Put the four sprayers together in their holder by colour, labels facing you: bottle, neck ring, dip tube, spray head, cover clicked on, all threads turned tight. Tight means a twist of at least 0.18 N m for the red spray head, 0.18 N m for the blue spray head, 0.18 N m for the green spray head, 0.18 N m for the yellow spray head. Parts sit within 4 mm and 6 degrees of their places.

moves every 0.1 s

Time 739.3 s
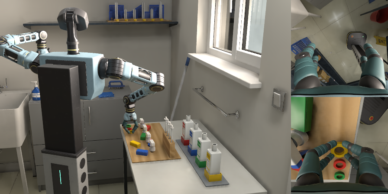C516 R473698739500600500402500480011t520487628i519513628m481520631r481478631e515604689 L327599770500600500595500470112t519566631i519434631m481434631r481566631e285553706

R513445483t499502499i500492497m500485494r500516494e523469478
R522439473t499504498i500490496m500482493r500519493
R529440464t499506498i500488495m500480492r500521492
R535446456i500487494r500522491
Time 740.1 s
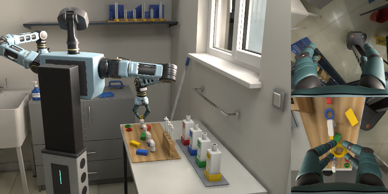C516 R494664712500600501402500480011t519486628i519513628m481520630r481478631e529584652 L327599770500600500595500470112t519566631i519434631m481434631r481566631e285553707

R546471442
R547474441e473483416
R548476441
R547478440
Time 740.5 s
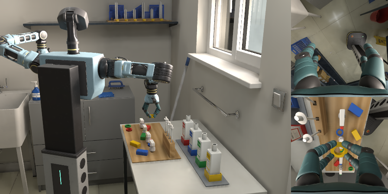C516 R510655693500600501402500480011t519486628i519513628m481520630r481478631e520577623 L327599770500600500595500470112t519566631i519434631m481434631r481566631e285553707

R548480439
R549482439
R549483438e454488458
R550485438e458493466
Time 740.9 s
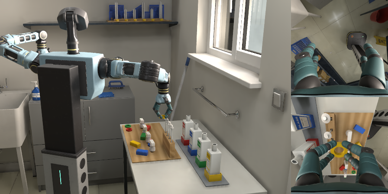C516 R526649672500600500402500480011t519486628i519513628m481520630r481478631e504572604 L327599770500600500595500470112t519566631i519434631m481434631r481566631e285553707

R550486438e463496473
R550488438e471497481
R550490438e479497488
R551492437e486499492
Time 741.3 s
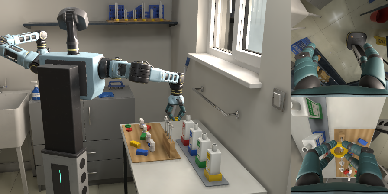C516 R542645651499600500402499480011t519486628i519513628m481520630r481478631e493571597 L327599770500600500595500470112t519566631i519434631m481434631r481566631e285553707

R551495437e493501496
R551497437e499502499
R551501437e507507503
R551504437
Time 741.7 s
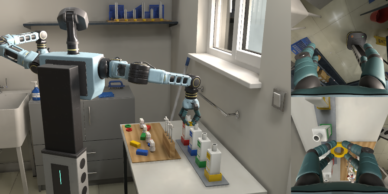C516 R559644630499600501402499480011t519486628i519513628m481520630r481478631e492572596 L327599770500600500595500470112t519566631i519434631m481434631r481566631e285553707

R551508438
R550513439
R548516441
R541517449e528519522 Le500501500
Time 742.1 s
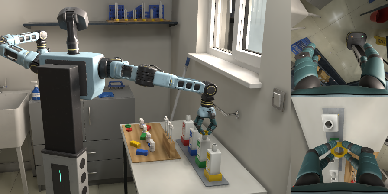C516 R575649610499600501402499480011t519486628i519513628m481520630r481478631e500576601 L327599770500600500595500470112t519566631i519434631m481434631r481566631e285553707

R533516458
R523513471
R515510480
R508507489
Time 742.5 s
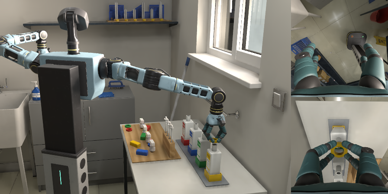C516 R583654600499600501402499480011t519486628i519513628m481520630r481478631e509582608 L327599770500600500595500470112t519566631i519434631m481434631r481566631e285553707

R503506494
R501505498t499502499i500494498m500486495r500516495
R500504499
hold
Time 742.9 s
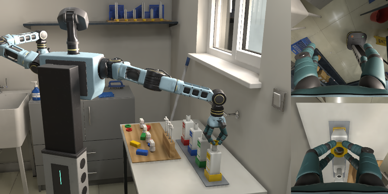C516 R584655599500600500402500480012t519485629i519513628m481520630r481478631e510583610 L327599770500600500595500470112t519566631i519434631m481434631r481566631e285553707

R500501500
hold
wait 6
R498499501
hold
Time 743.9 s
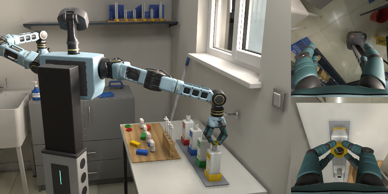C516 R584656599500600500402500480012t519485628i519513628m481520630r481478631e510583610 L327599770500600500595500470112t519566631i519434631m481434631r481566631e285553707

hold
hold
R499500500
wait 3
R498499500
R498500500
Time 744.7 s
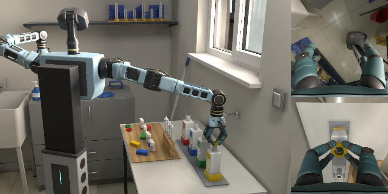C516 R583656599500600500402500480012t519485628i519513628m481520630r481478631e510583609 L327599770500600500595500470112t519566631i519434631m481434631r481566631e285553707

hold
R499502500
R499504500
R500506500
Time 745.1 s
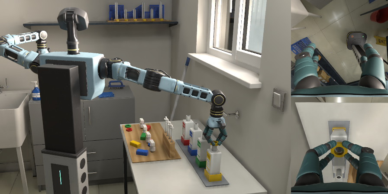C516 R583657599500600500402500480012t519485628i519513628m481520630r481478631e509583609 L327599770500600500595500470112t519566631i519434631m481434631r481566631e285553707

R500506500
R500506500
R499506500
R499507500
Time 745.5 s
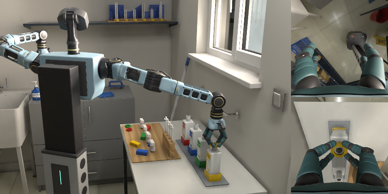C516 R583659599500600500402500480012t519485628i519513628m481520630r481478631e510584610 L327599770500600500595500470112t519566631i519434631m481434631r481566631e285553707

R499507500
R499506500
R499506500
R499506500
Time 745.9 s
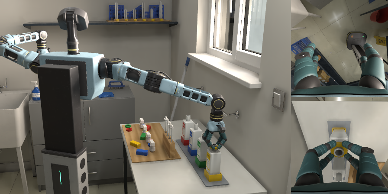C516 R583661599500600500402500480012t519485628i519513628m481520630r481478631e510585610 L327599770500600500595500470112t519566631i519434631m481434631r481566631e285553707

R499506500
R499506500
R500506500
R500505500t499501500i500495498m500488496r500514495
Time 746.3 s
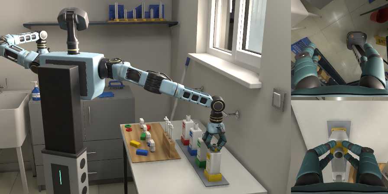C516 R583664599500600500402500480012t519485628i519513628m481520630r481478631e511586611 L327599770500600500595500470112t519566631i519434631m481434631r481566631e285553707

Rt499496501i500502500m500495498r500507498
Rt499491502i500510502m500503500r500499500
Rt499489502i500512502m500506500r500497500
Rt499490502i500513503m500505501r500496500
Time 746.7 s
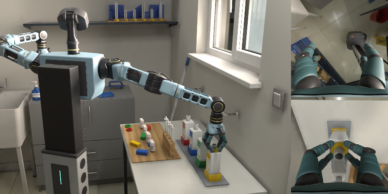C516 R583665599500600500402500480026t519478630i519520630m481523631r481476631e511587611 L327599770500600500595500470112t519566631i519434631m481434631r481566631e285553707

Rt500495501i500510502m500504501
Rt500499500i500504501m500502500r500498500
Ri500499500
Ri500498500
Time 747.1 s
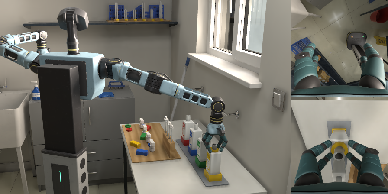C516 R583665599500600500402500480038t518474631i519528631m481527631r481474631e511587611 L327599770500600500595500470112t519566631i519434631m481434631r481566631e285553707

hold
Rm500499500
hold
Rr500501500
hold
R499498500
R498489500
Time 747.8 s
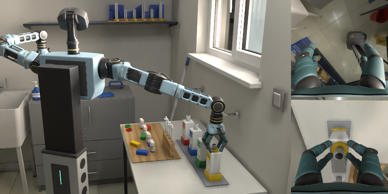C516 R583664599500600500402500480036t518474631i519526631m481526631r481474631e511587611 L327599770500600500595500470112t519566631i519434631m481434631r481566631e285553707

R497476502t500496500i500504499m500504500r500496500
R492458509e486478482
R486444517i500503500e478472476
R476441530i500502500
